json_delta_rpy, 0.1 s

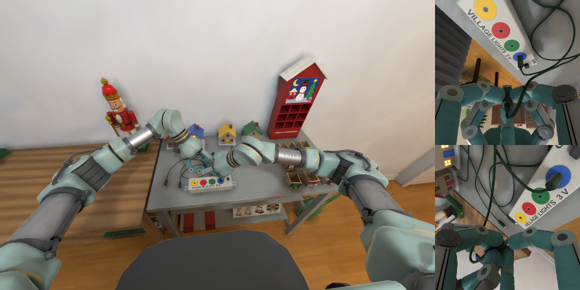R 494 -15 131, 34 57 -75, -94 12 -33, 10, tips 0 -15 133, 9 5 129, -12 7 133. L 498 -10 145, -29 -50 -82, 96 -9 -28, 8, tips 0 12 132, 11 -6 132, -10 -6 132. Base. Camera 109 -10 639, 72 -8 -69, -11 -99 0

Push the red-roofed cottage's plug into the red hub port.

{"right": {"grip": 0.06, "thumb": {"thumb_x": 0.0, "thumb_y": -1.8, "thumb_z": 0.7}, "index": {"index_x": -1.8, "index_y": -0.9, "index_z": -1.4}, "middle": {"middle_x": -1.8, "middle_y": 2.2, "middle_z": 1.4}}, "left": {"grip": 0.00, "index": {"index_x": 1.0, "index_y": -0.9, "index_z": 1.2}, "middle": {"middle_x": -1.0, "middle_y": 0.0, "middle_z": 1.0}}}
